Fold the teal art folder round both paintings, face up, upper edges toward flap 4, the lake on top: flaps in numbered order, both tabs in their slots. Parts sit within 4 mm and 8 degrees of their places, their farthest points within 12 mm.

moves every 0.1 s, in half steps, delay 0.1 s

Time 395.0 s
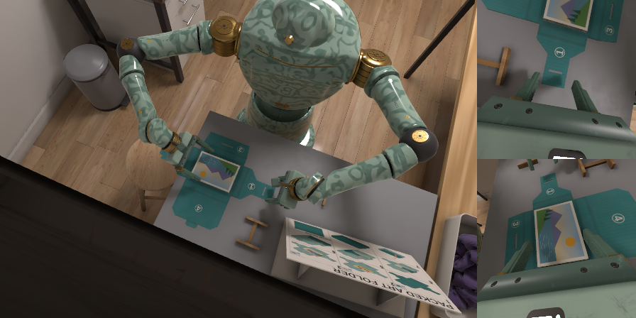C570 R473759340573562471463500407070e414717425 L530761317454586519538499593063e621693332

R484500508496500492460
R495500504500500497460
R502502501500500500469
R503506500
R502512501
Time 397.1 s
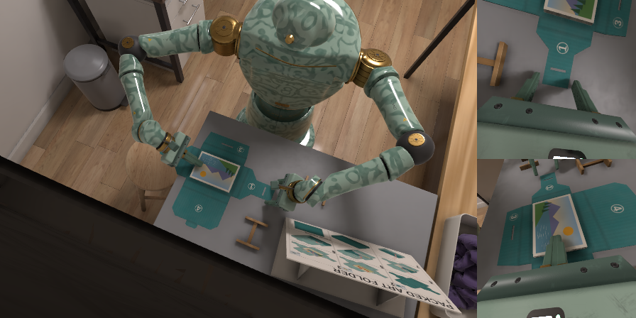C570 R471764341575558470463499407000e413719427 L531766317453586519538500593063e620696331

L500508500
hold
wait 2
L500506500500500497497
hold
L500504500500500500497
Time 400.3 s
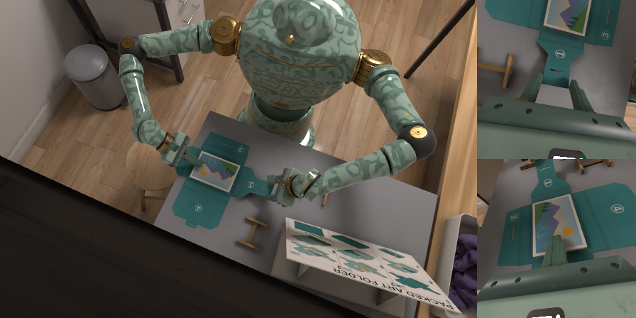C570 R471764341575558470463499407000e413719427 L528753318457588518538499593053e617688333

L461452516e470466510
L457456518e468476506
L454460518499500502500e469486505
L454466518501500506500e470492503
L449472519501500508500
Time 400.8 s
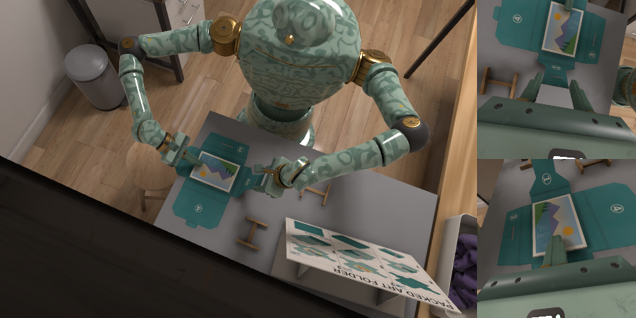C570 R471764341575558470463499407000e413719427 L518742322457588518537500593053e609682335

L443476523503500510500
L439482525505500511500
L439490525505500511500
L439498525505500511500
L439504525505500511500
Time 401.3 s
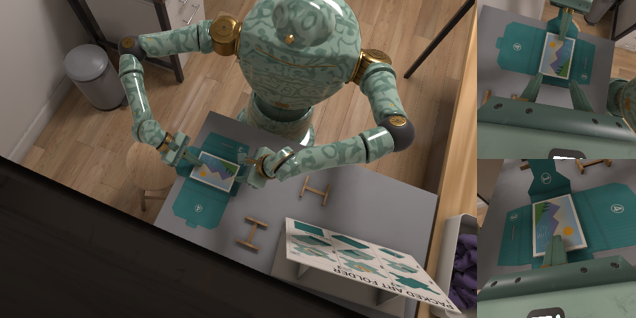C570 R471764341575558470463499407000e413719427 L501736328449583520537500593053e598683335

L442512522505500511500
L445518521505500511500
L450524521505500511500
L454530518505500511500
L457536518505502511500
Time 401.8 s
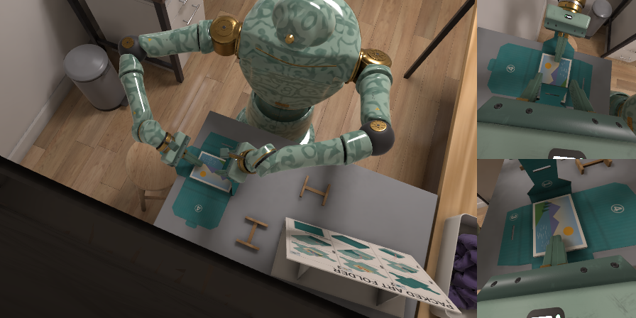C570 R471764341575558470463499407000e413719427 L487740334441577523537500593053e589690334

L459540515503502510500
L466542512504500508500
L473542510502500507500
L480538507
L485534504e485514504
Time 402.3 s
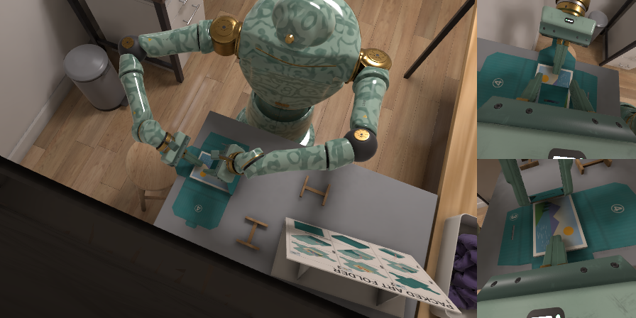C570 R471764341575558470463499407000e413719427 L477751338436572526537500593053e583700333

L490528503
L493522502
L494514501
L497508500
hold
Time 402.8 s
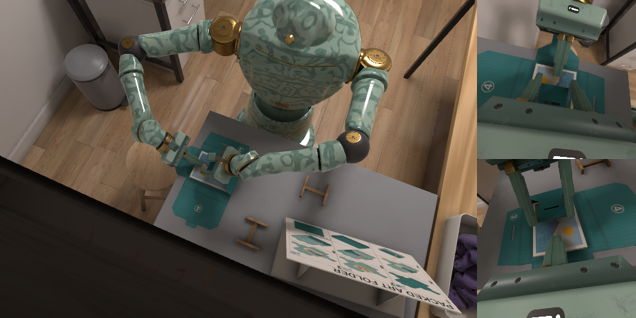C570 R471764341575558470463499407000e413719427 L475757339436572526538500593053e580702334

L501502498500500500497
hold
hold
hold
hold
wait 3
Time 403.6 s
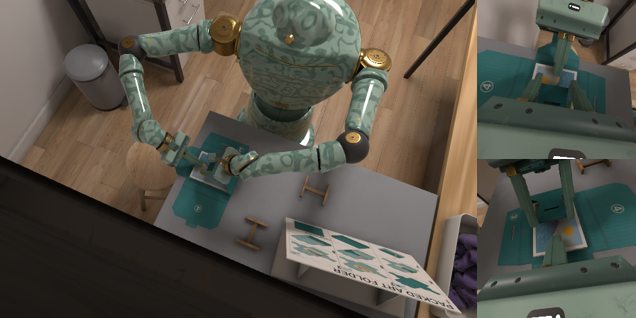C570 R471764341575558470463499407000e413719427 L475757339436572526538500593053e581702334

L498502499
L497504500
L496506499
L494508501
L494510501
R500508500 L494510501
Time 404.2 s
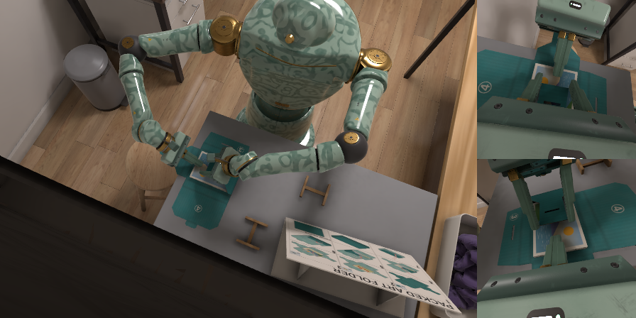C570 R471764341575558470463499407000e413719427 L475759339436572526538500593053e580703334

R502502501 L497508500
R503494500 L497506500
R504480498
R508468496
R516468495
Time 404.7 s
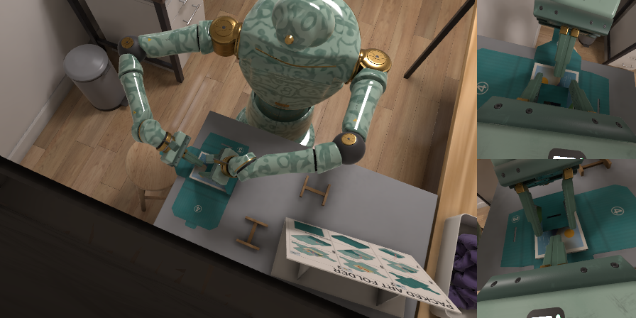C570 R472760340575559470463500407000e413718427 L474760339436572526538500593053e579704334

R524476491
R532488486
R535496486e503494475
R531504488
R524508491
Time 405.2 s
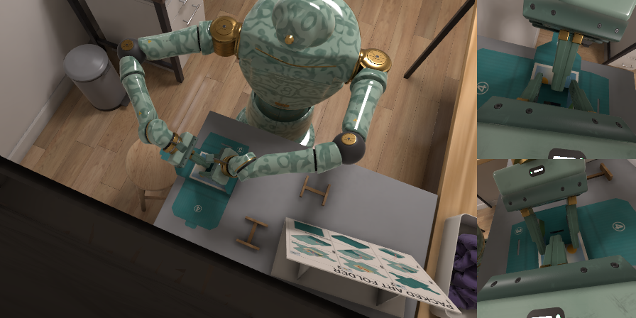C570 R479757337575559470463500407000e414717423 L474760339436572526538500593053e579704334

R515508496
R508506499
hold
L500500500500500500510
hold
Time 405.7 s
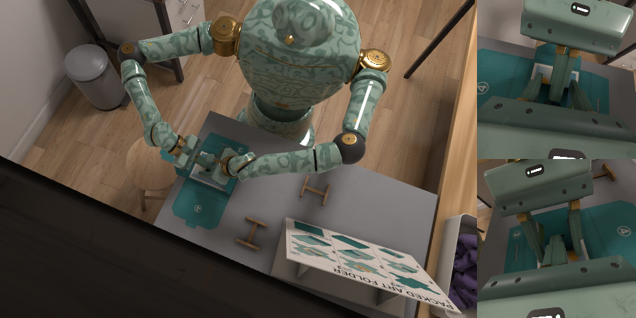C570 R482759336575559470463500407000e415717420 L474760339436572526538500593053e579704334

hold
hold
L502498501
L508500499
L515500496
L527502490
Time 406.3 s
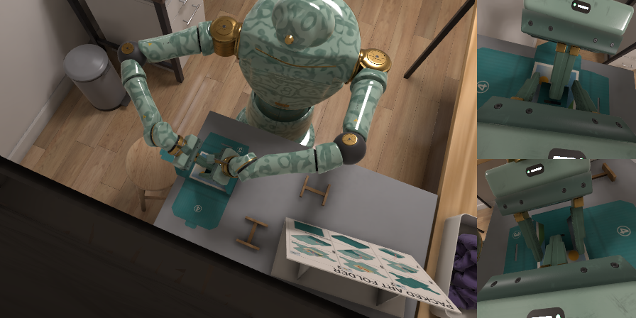C570 R482759336575559470463500407000e415717420 L475761339436572526538500593063e580704334

L535502486
L540504482
L542504484
L537506487
L527508490
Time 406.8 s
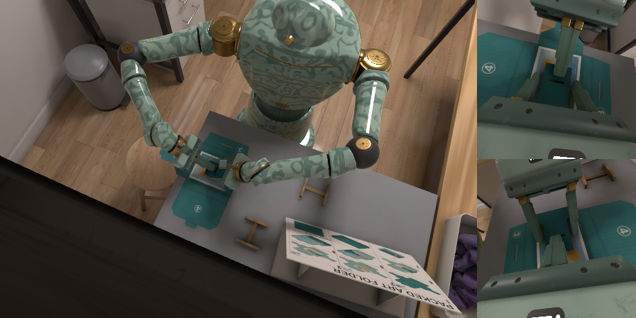C570 R482759336575559470463500407000e415717420 L485762334436572526537500593063e590704331

L516512495
L510514497
L503510500
L502506501
hold
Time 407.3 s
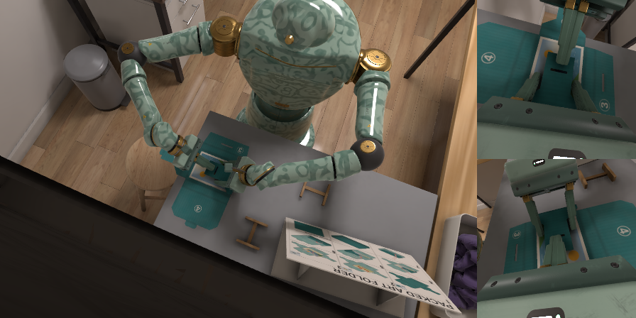C570 R482759336575559470463500407000e415717420 L488764333436572526538500593063e592706330

hold
hold
L500504500500500500496
hold
L500506500500500500496
hold
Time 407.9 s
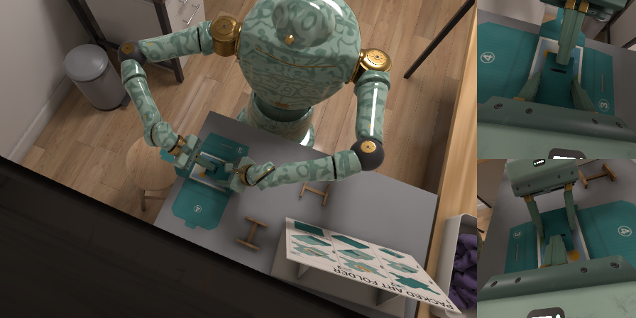C570 R482759336575559470463500407000e415717420 L488764334435571526538500593056e592707330

L500504500500498497496
hold
L500504503500500500496
hold
L500506503500500500496
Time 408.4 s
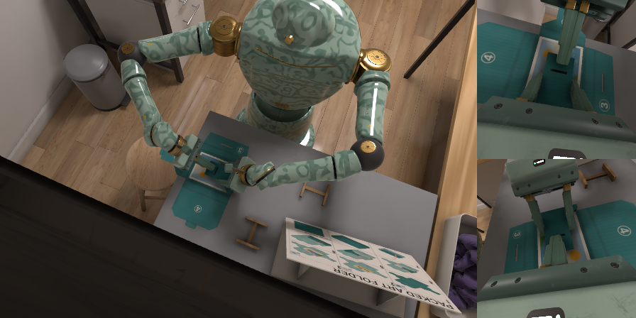C570 R482759336575559470463500407000e415717420 L488764333435571526537500593053e592706330

L500506503498500499505
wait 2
L500508503
L500512503
R500496500 L500514503
R497492500
R486484505
R471478513
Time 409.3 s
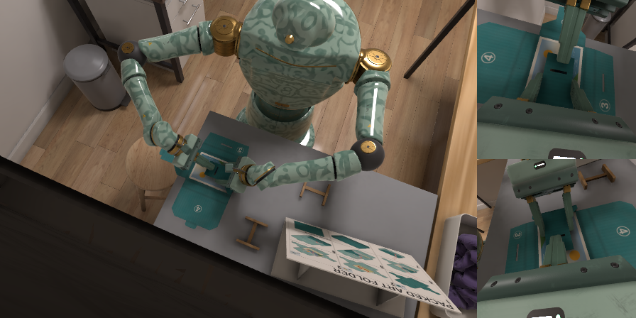C570 R481757337575559470463500407000e414717421 L488764333435571526537500593053e592706330

R456474520503502500500 L500514503
R442476525504506501500
R438482524510516503500
R442492522520528507500
R450500518526538509540
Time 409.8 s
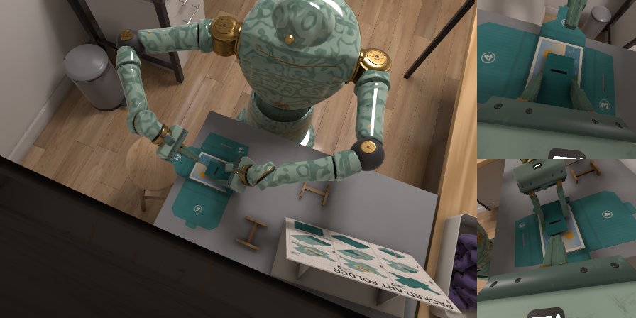C570 R467752342570564467452506412000e413714432 L488764333435571526537500593053e592707330

R454506516530548510540
R457508515530554510540
R458508514530558510511
R458508514527560507500
R455508514522562507500
